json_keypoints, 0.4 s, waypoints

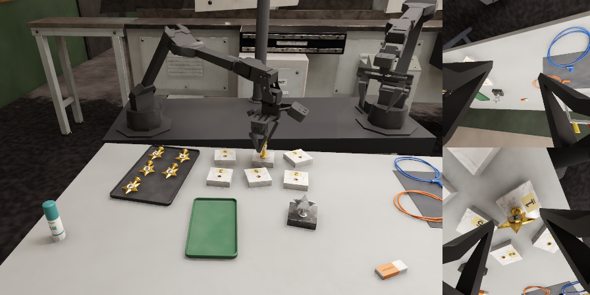R 367 -49 67, 0 -1 -100, -89 45 -1, 66. L 302 288 160, 31 -22 -93, 58 81 0, 66. Camera 1206 -180 526, -87 0 -49, 1 100 0
{"right": {"points": [366.7, -48.3, 186.8, 405.5, -68.5, 67.1, 329.1, -29.6, 66.5]}, "left": {"points": [265.6, 313.8, 270.9, 327.2, 322.6, 159.6, 277.3, 252.5, 159.7]}}

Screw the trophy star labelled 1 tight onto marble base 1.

{"right": {"points": [367.4, -47.6, 186.2, 394.1, -61.6, 66.4, 341.8, -34.9, 66.0]}, "left": {"points": [266.9, 313.5, 270.2, 327.5, 322.2, 158.4, 277.0, 252.6, 158.6]}}
